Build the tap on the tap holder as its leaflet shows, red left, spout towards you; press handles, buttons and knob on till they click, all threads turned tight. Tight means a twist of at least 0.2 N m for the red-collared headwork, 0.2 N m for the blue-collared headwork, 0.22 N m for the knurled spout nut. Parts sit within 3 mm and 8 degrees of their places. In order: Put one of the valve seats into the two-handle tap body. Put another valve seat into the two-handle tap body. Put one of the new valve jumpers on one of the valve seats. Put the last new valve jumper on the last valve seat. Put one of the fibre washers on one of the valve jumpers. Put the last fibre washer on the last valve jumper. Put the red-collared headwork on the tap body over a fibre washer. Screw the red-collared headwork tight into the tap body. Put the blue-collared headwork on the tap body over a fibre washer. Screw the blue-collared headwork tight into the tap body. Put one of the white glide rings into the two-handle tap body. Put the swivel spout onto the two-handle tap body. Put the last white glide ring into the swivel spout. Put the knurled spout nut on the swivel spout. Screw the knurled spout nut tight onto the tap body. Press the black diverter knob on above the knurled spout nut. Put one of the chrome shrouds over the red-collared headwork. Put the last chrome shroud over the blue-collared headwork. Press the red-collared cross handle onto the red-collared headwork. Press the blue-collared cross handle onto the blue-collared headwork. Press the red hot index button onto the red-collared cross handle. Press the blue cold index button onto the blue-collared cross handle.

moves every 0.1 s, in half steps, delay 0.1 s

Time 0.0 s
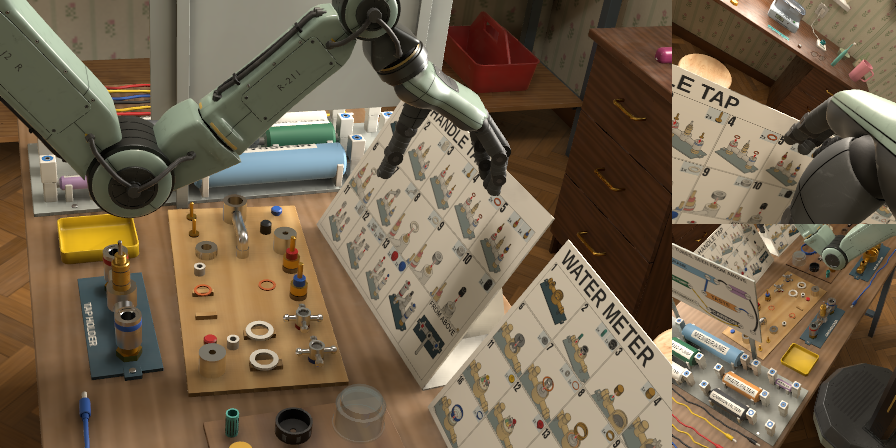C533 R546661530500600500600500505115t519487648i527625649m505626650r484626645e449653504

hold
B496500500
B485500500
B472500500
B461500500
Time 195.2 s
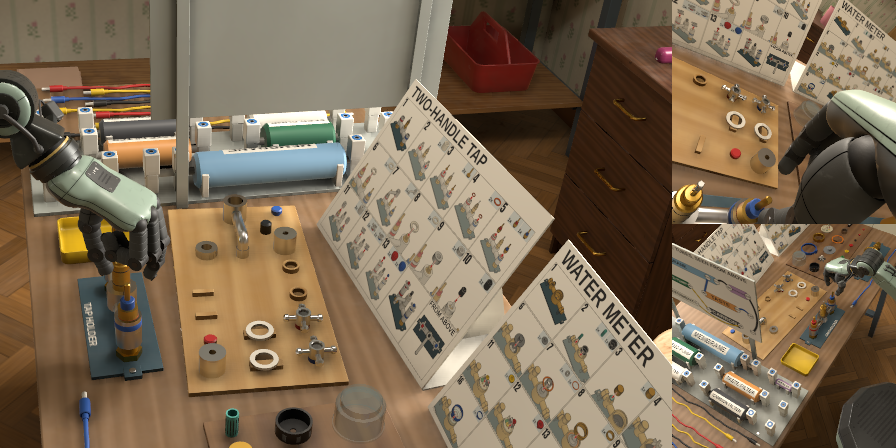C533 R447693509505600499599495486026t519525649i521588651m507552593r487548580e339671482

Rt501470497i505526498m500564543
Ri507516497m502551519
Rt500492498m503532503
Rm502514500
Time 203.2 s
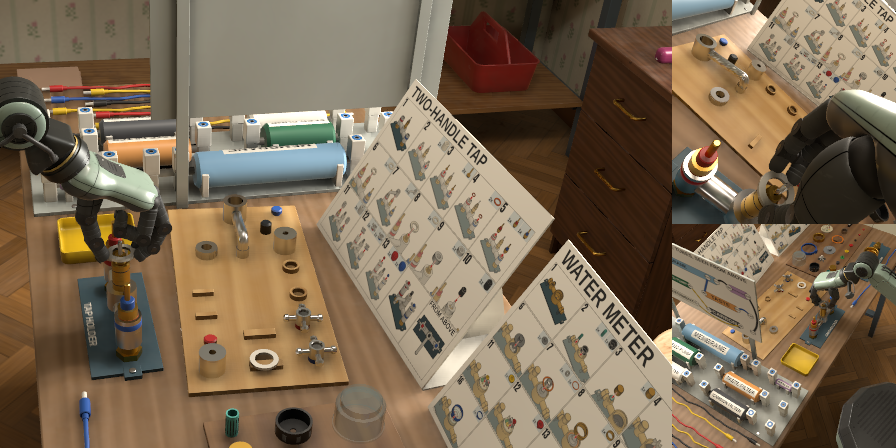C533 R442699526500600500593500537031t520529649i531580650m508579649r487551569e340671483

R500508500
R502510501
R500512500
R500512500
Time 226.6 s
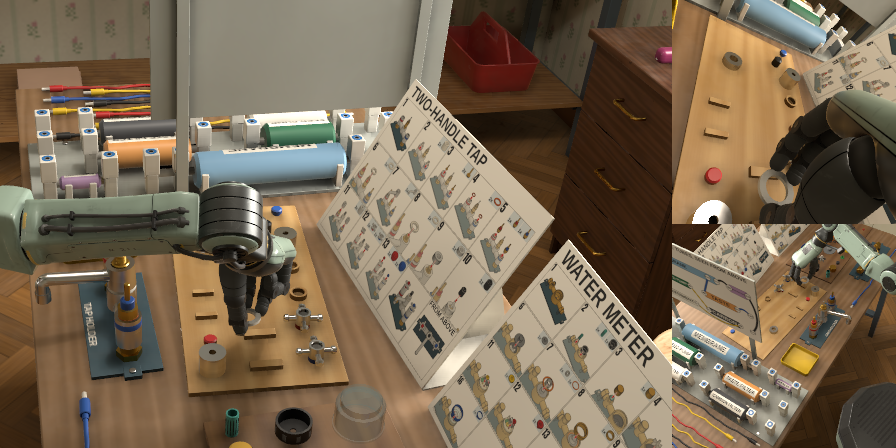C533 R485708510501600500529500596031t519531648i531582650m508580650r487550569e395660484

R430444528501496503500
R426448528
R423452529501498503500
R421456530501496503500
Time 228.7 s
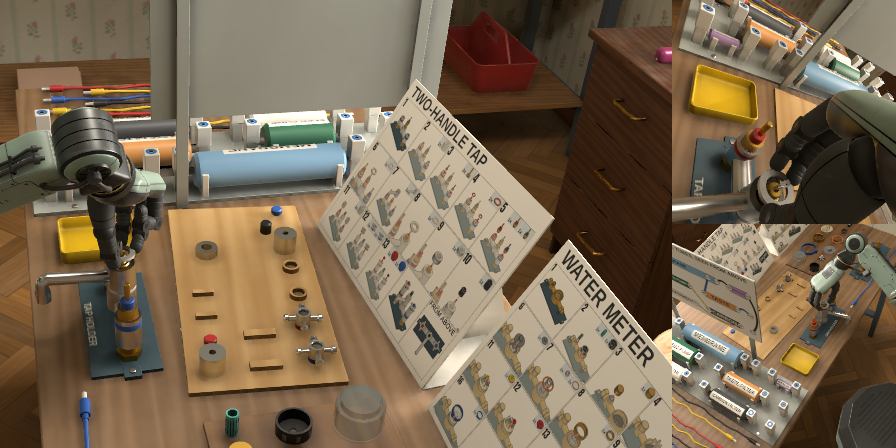C533 R442699526500600500523500597031t520531648i531582650m508579650r487551568e359671487

R500512500
R500510500
R500508500t499507499i499496500m500498499
R500508500
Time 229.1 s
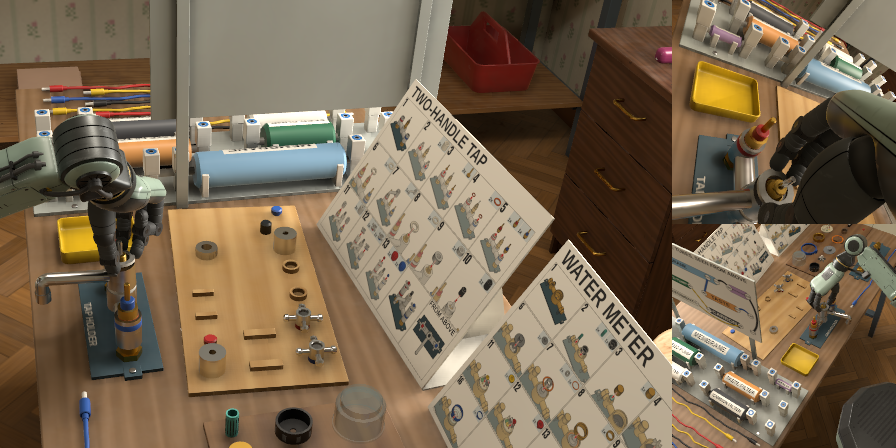C533 R442701526500600500523500597031t521531648i531582650m508579649r487551568e359671487

R500506500
R500506500
hold
hold
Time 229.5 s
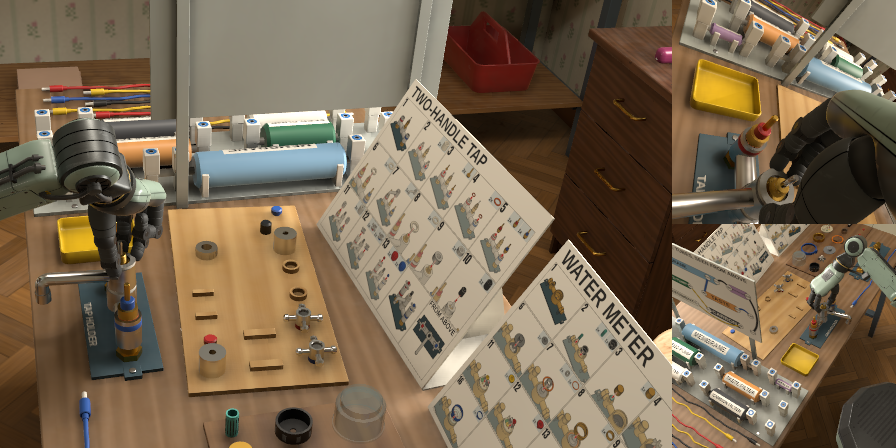C533 R442702526500600500523500597031t520531649i531582650m508579649r487551568e358671487

hold
Rt500504500i500498500m500499500
Rt501500500i500501500m500500501
Rt500499500m500501500
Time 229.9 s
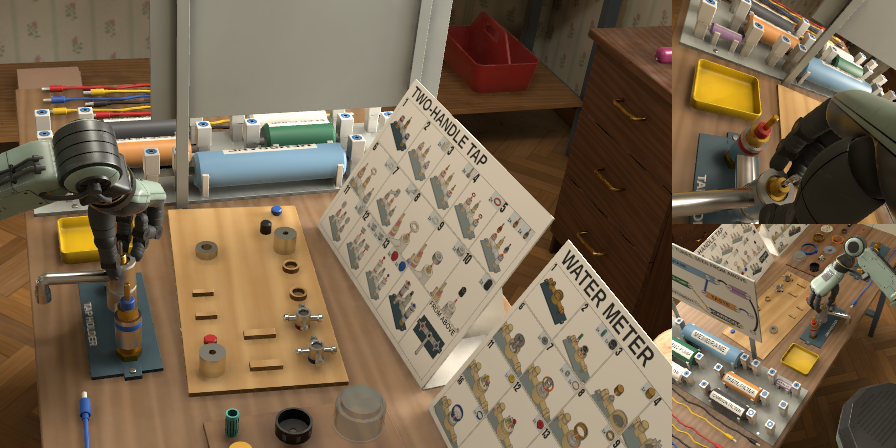C533 R442702526500600500523500597032t519530649i531582650m508579649r487551568e358671487

Ri500501500
Rt500499500i500501500m500501500
Rt500499500i500502500m500502500
Rt500495500i500505500m500506500r500500501
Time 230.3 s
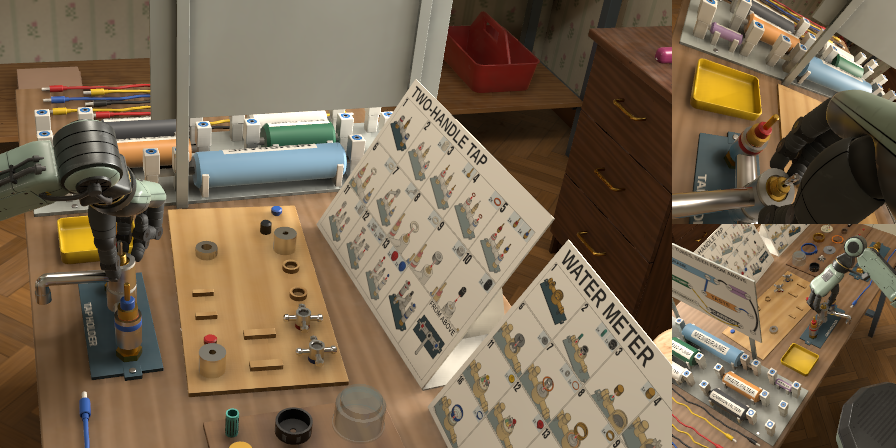C533 R442703526500600500523500597035t519529649i531584650m508581650r487551568e358671487

R500500500502500501500t500493500i500506500m500508500r500498505
Rt500495500i500504500r500497508
Rr500497508
Rr500499506
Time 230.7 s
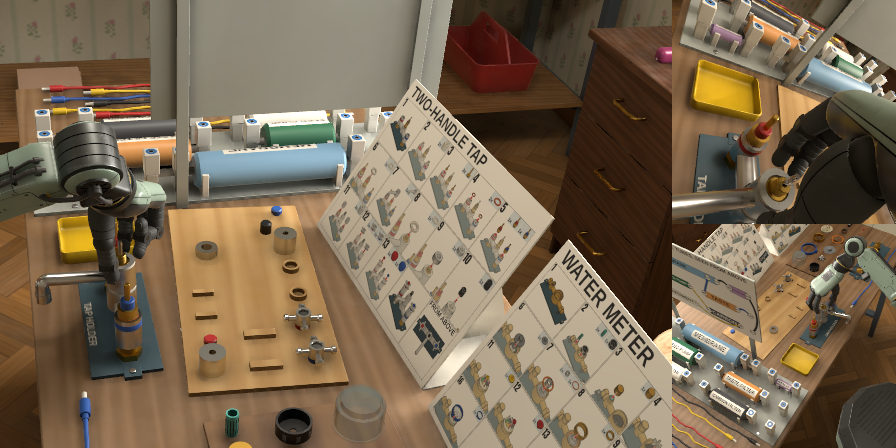C533 R442703526500600500523500597047t519523649i531589650m508588650r487549574e358671487

Rm500501500r500500504
R500490500
R500476500
R500460500
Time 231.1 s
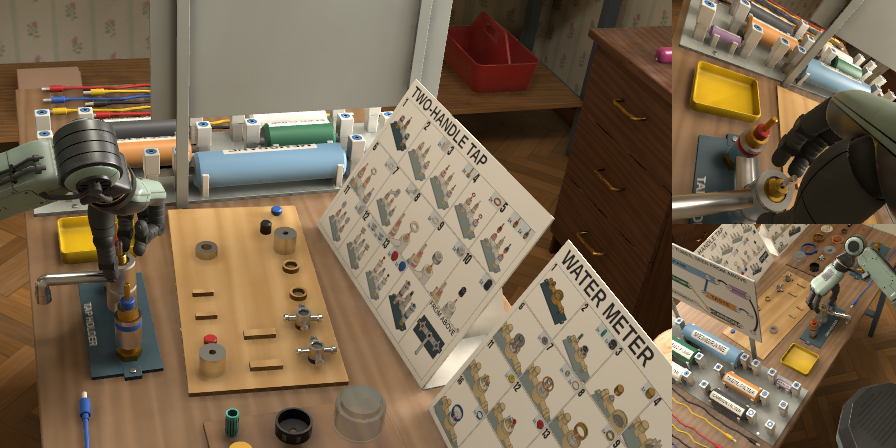C533 R442700526500600500523500597048t519523649i531589650m508589650r487548579e359671487

R500448500
R500450500
R500460500
R500476500
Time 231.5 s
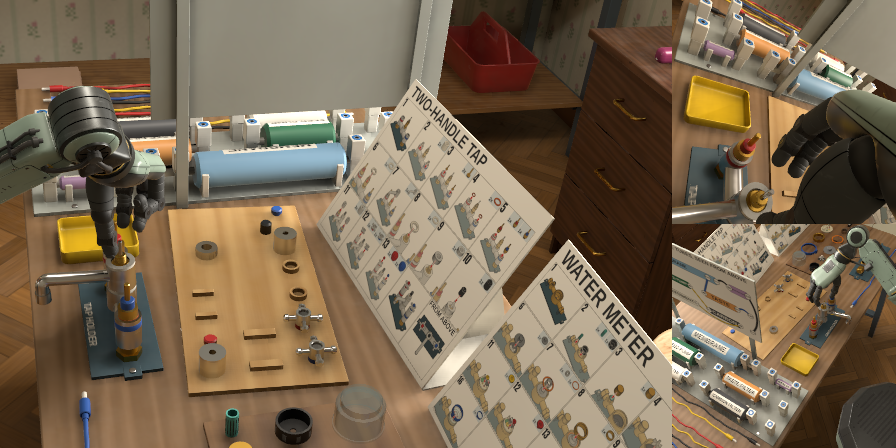C533 R442690526500600500523499597048t519523649i531589650m508589650r487548579e362670487

hold
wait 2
Rt500499500i500502500m500499500
Rt500492501i498511502m499490496
Rt500479502i495523502m499474476
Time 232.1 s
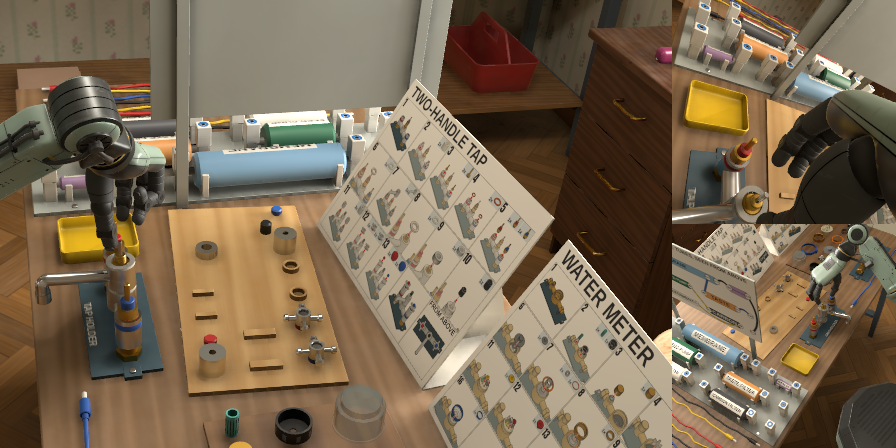C533 R442689526500600500523500597048t519522649i531590650m508589650r487548579e364670488

Rt500471500i494530499m500466453
Rt500473497i493524496m501475448
Rt500483497i493513496m501490466
hold
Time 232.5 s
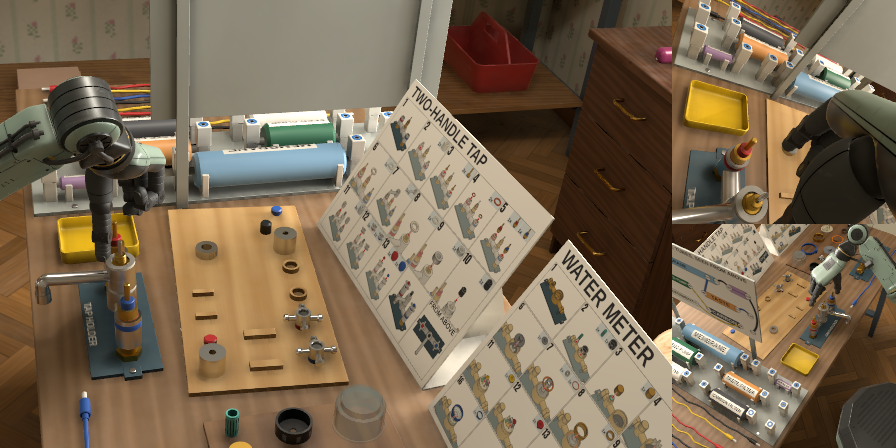C533 R442689526500600500523500597077t519492649i523622650m508553598r487548579e364670488

Rm500500495
Rm500500498
R501492503500502500500t501503501i500498501
R504480506500504500500t500503501
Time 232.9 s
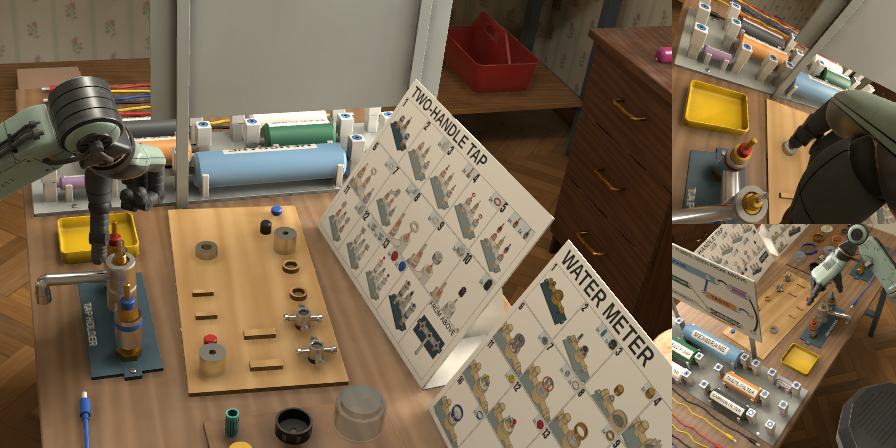C533 R442688526500600500523500597083t519487647i520625648m508553590r487548579e364670488

R513478521500512500500t500505501i500495501
R527488546500520500500
R535504562500526500500t500504500i500495500
R539518568500532500500t500503501i500496501m500500499
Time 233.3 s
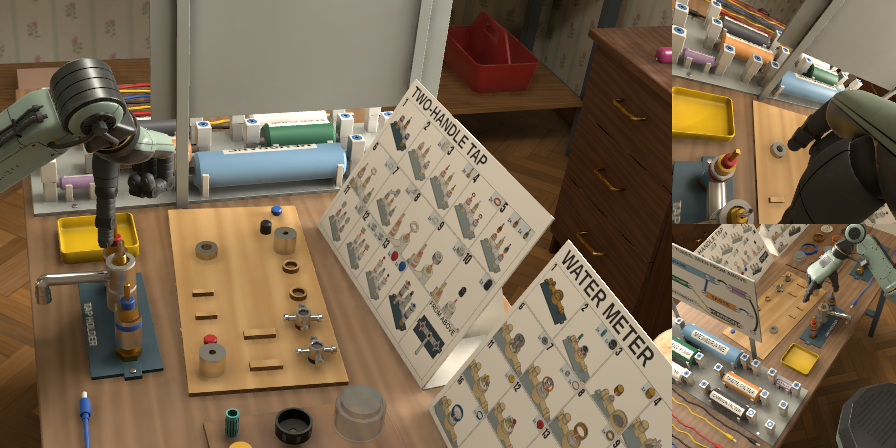C533 R446685533500600500534500594075t520492649i520619650m508553590r487548579e367670490

R537528567501536498500t500507502i500492502m500500496r500500497
R534532564501536498500t500503500i500497500m500499500r500500501
R534536559501536498500i500497499m500500501r500500501
R533540557501536498500
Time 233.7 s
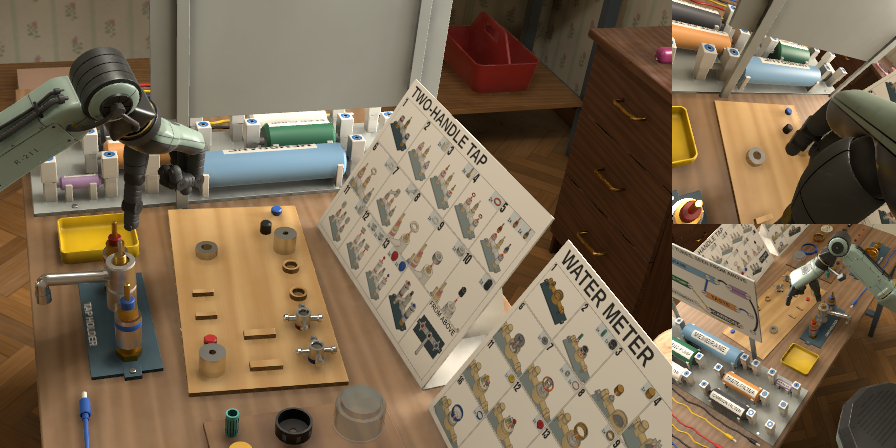C533 R453690546499600499555501583066t520498650i520613651m508553587r487548578e368669493

R533542557502536496500t500502499i500496500
R531544556502536496500t500504500
R530550553501534498500t500504500i500494500
R529558551501534498500t500505500
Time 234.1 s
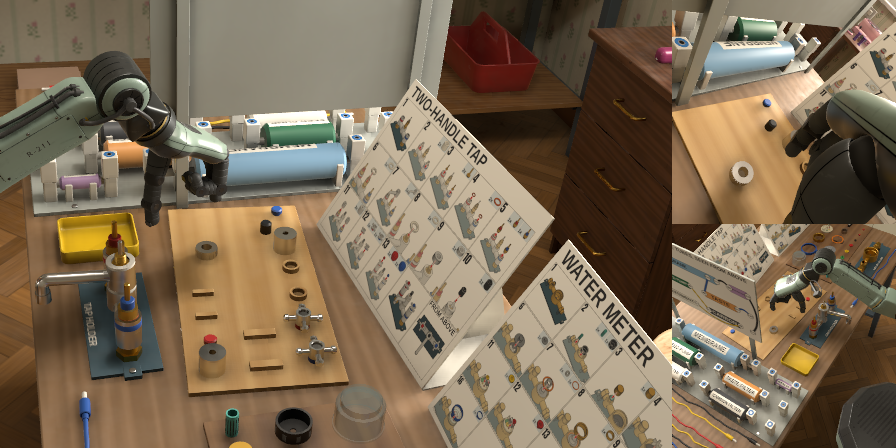C533 R462701560499600500578501562062t520500649i520609650m508553590r487548580e370668498

R526560543501532498500t500507500i500494500
R519556534501526498500t500510500i500493500
R512548522502520496500t500511500i500490500
R505538509502514496500t500511500i500489500
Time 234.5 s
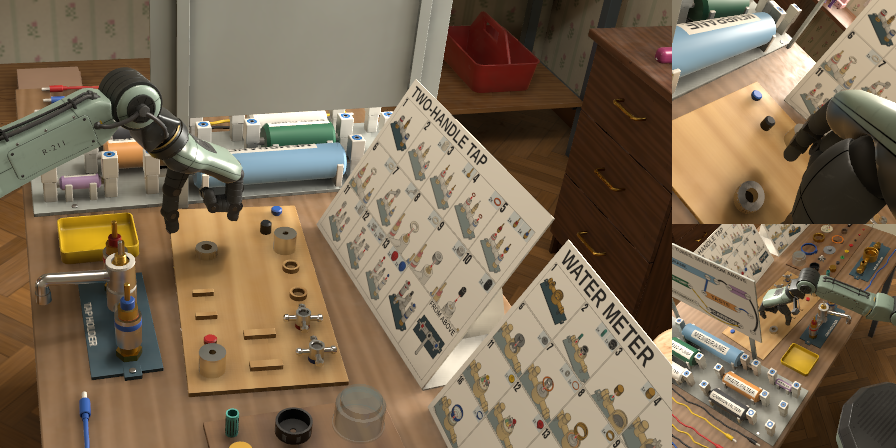C533 R466712568499600500589501545052t520507649i520603650m508553590r487548580e372667502

R501526503501508498500t500510500i500489500
Rt500510500i500495500
Ri500495500
Rt500501500i500496500m500500499r500500499
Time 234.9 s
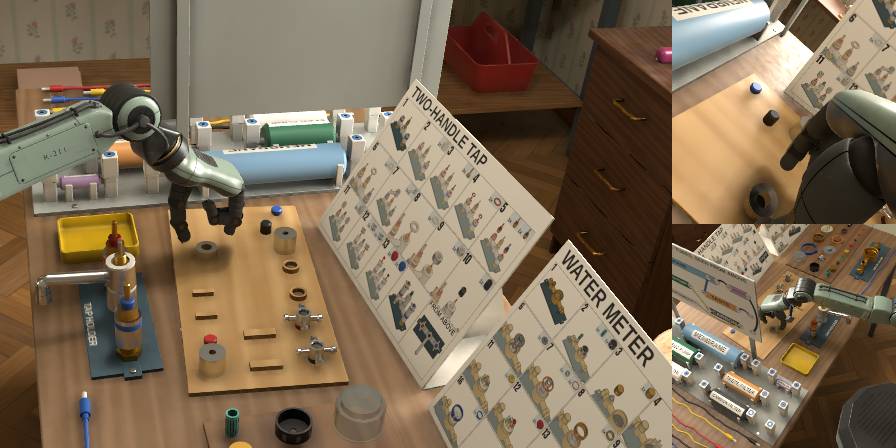C533 R467718570500600500592500539033t520519649i520591650m508553590r487548580e372667503

Ri500499500m500499500r500500501
R498504499t500501500i500499500r500500501
R498514499t500504500i500497500r500500499
R500524500t500508499i500493499m500500497r500500497
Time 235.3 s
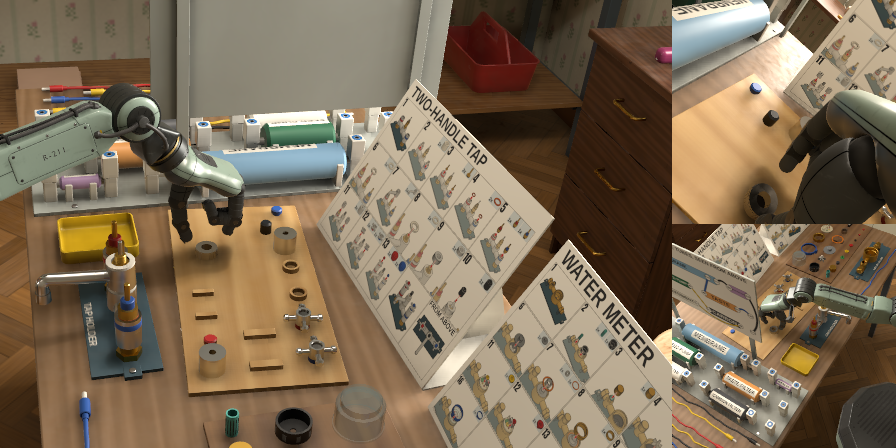C533 R467719570500600500592500539029t520522649i520589650m508552590r487548580e372667503

R500528500t500501500i499500500m500501500r500500499
R501526498t499501500i499500500r500500501
R501518498t500503500i500498500
R500512500m500500501
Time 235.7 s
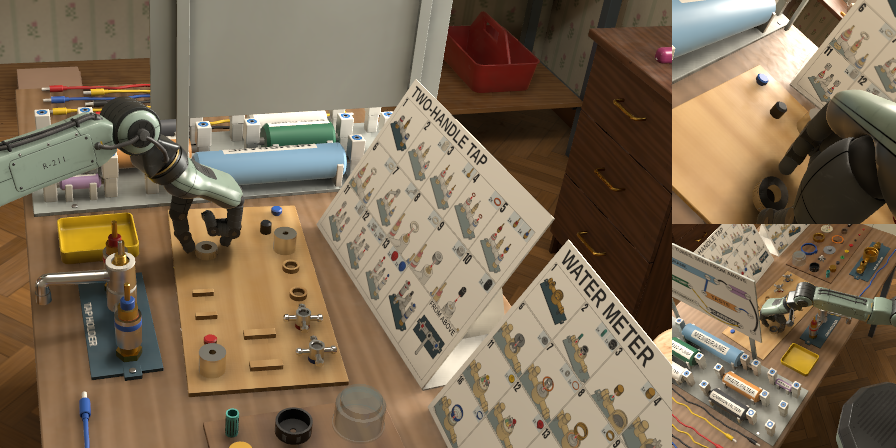C533 R467724570500600500592500539025t519526649i520587650m508552589r487548579e372667503

Rt500505500i500495500
Rt500504500i500496500
Rt500504500i500496500
Rt500499500i501496500
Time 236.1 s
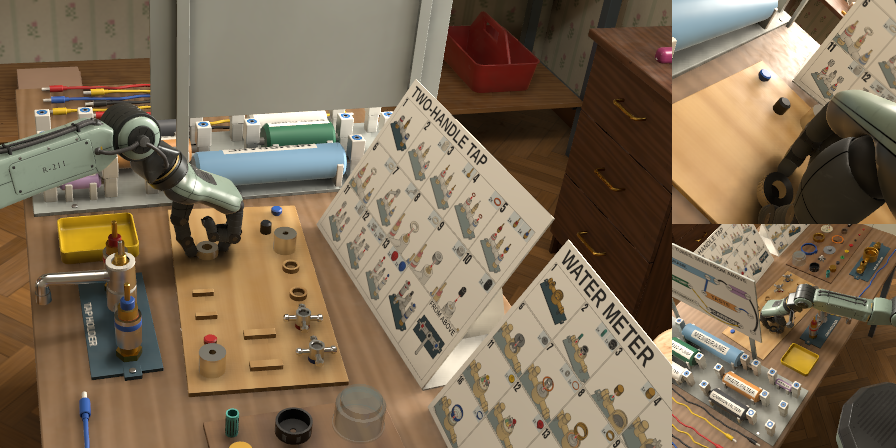C533 R467725570500600500592500539018t520530649i520582650m508552589r487548580e372667503

Rt500502500i500498500
Rt501507499i501494499m500500498r500500498
Rt501512497i501491497m500500496r500500496
Ri501490497
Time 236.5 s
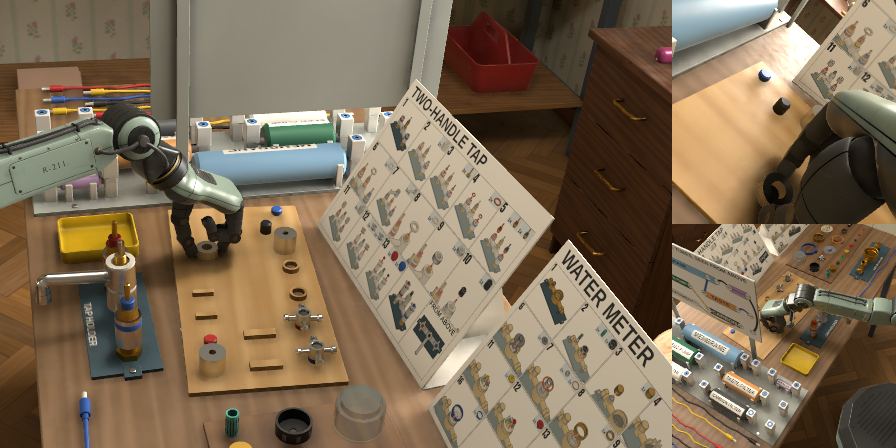C533 R467725570500600500592500539016t520531649i520580650m508552588r487548579e372667503

R500496500t500512497i501488497m500500496r500500496
R500482500500498500500m500500496r500500497
R499464497500496500500m500500496r500500497
R496444490500490500500m500500496r500501497
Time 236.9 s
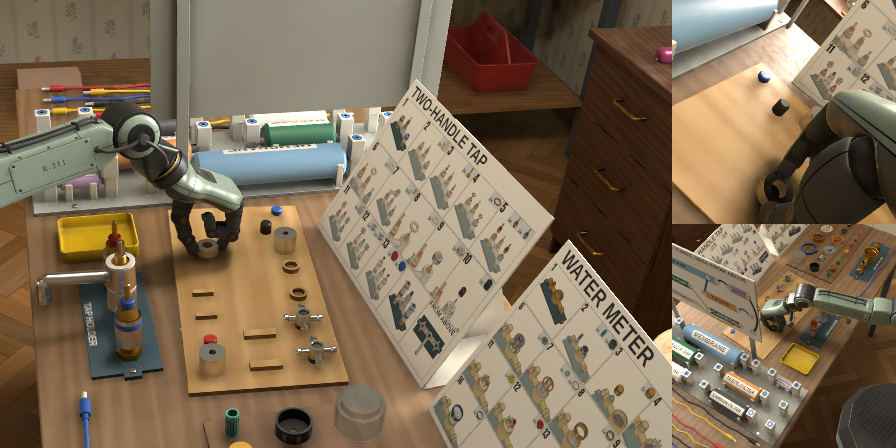C533 R467724570500600500592500539015t520532648i520580650m508553584r487549574e372667503

R489430480500484500500t500508499i501492499m500500496r500501497
R481422468499478502500t500507499i501494499r500501497
R471420454499476502500t500508498i501492498m500500497r500501497
R466426441499474502500t500509498i501490498m500501497
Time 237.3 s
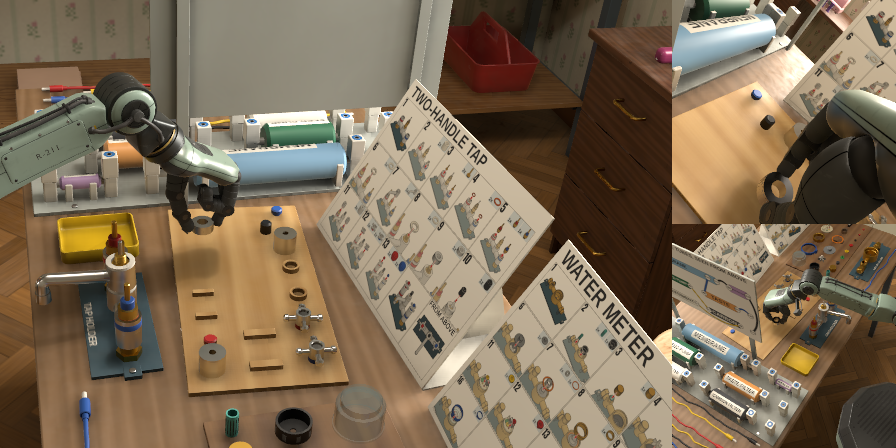C533 R464707564500600500586499552015t520532649i520580650m508553579r487550570e369669498

R462434435499470502500t501510498r500501498
R460442429499470502500t501511497i502488497r500502499
R457450426499470502500
R453458420499470502500
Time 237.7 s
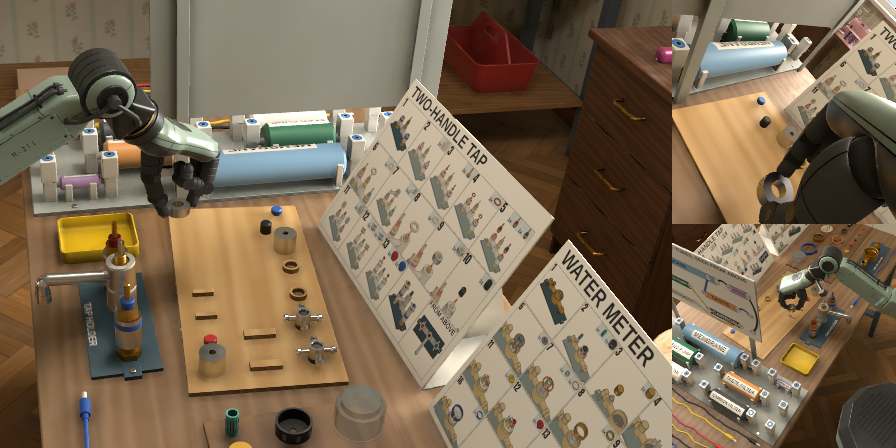C533 R457694551501600501574499567015t520533649i520580650m508554576r487551568e365670493

R452468418497472501500
R454480418497476503500
R457496426498480504500
R471522449499484502500
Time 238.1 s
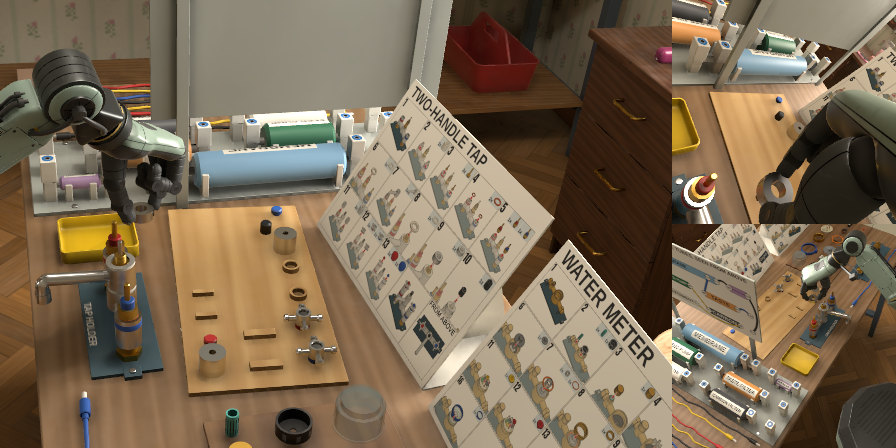C533 R445686531501600500557499582015t520532648i520579650m508554576r487552568e357671488

R484540472499490502500
R492540488
R499528497
R500514500497500501500
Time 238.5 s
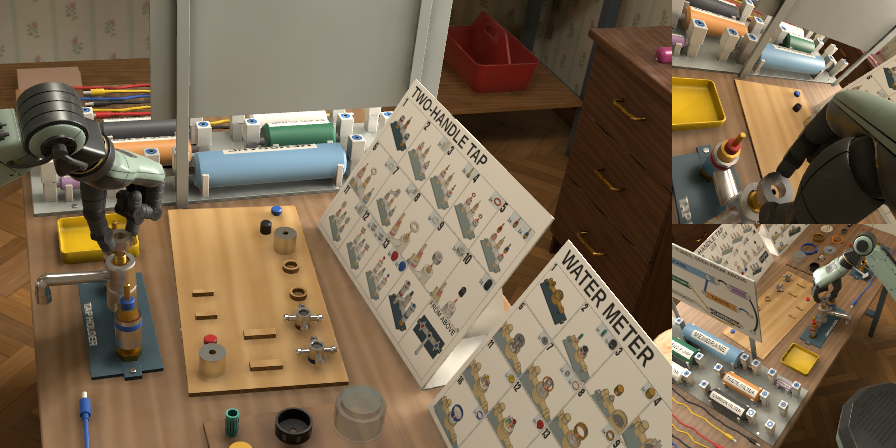C533 R442694526500600501552499585015t520532648i520579650m508554576r487552568e352671487

R500504500
hold
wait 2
R500502500
R500504500
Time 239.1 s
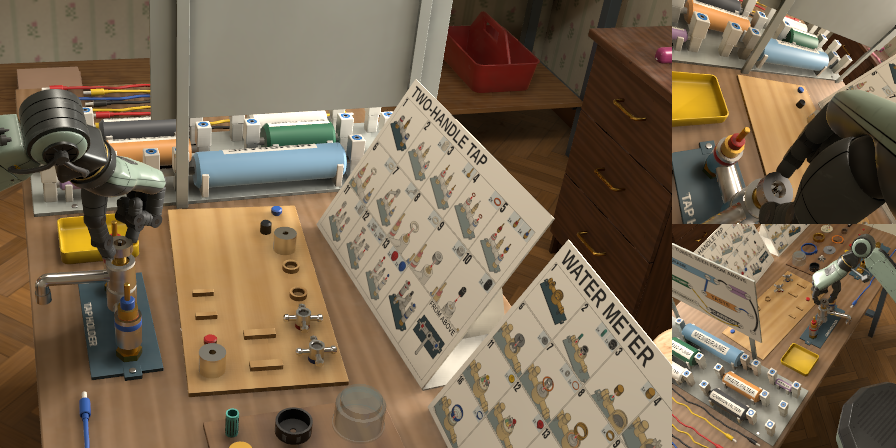C533 R442695526500600500552500585015t520532648i520579650m508554576r487552568e352671487

R499508502
R499510502
R500510500
R500508500
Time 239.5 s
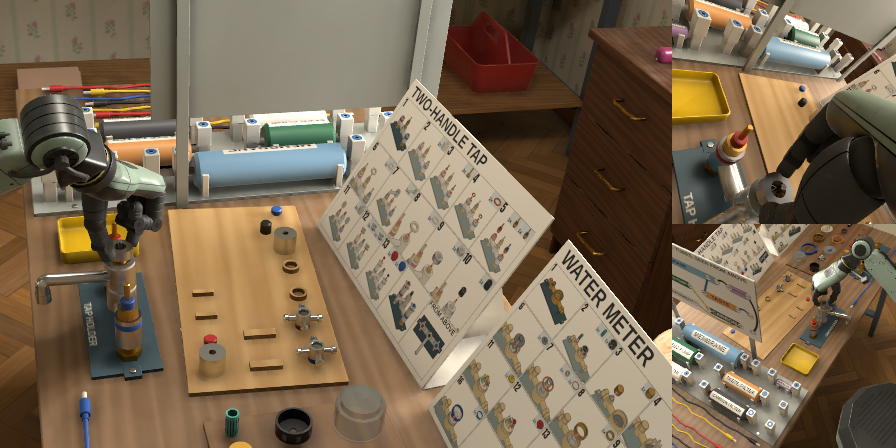C533 R442697526500600500552500585015t520532648i520579650m508554576r487552568e351671486

R500506500
R500504500
hold
hold
R500502500500512500500t500514497i502488497
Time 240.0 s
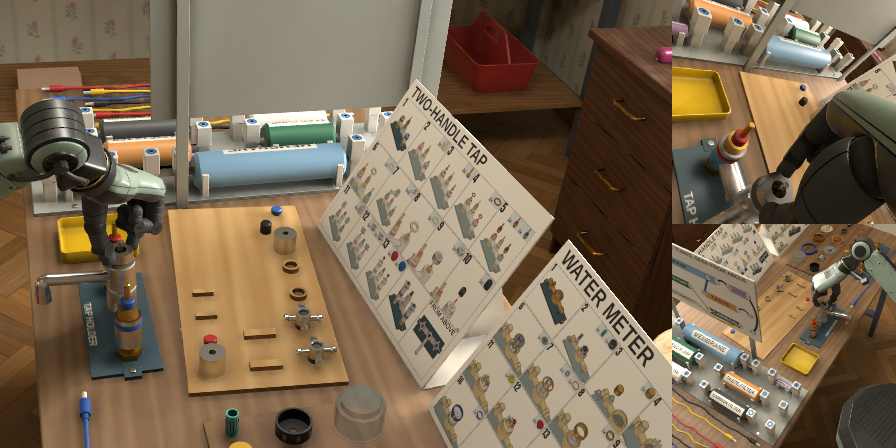C533 R442698526500600500552500585015t520532648i521579650m508554576r487552568e351671486

R498502499500528500500t500516496i502486496
R497502501500544500500
R499502502500554500500
R500502500500558500500
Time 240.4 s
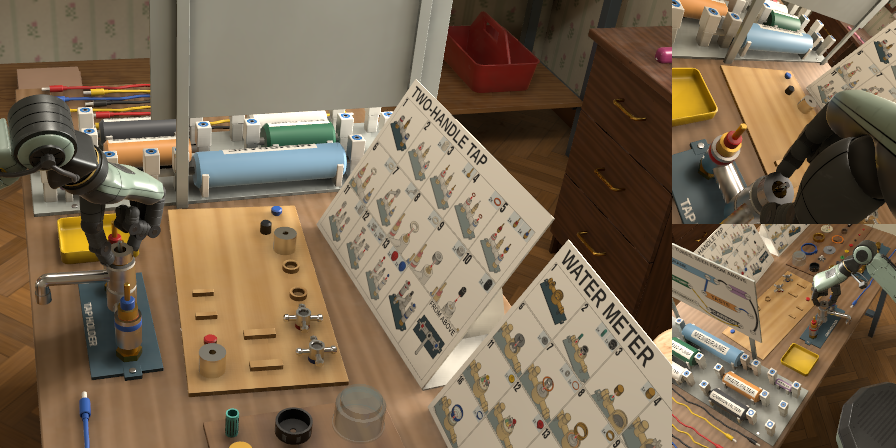C533 R442698526500600500568500573015t519532648i521579650m508554576r487552568e346671486

R500502500500560500500
R500502500500560500500
R500502500501560498500
R499502502499560497500t503516497
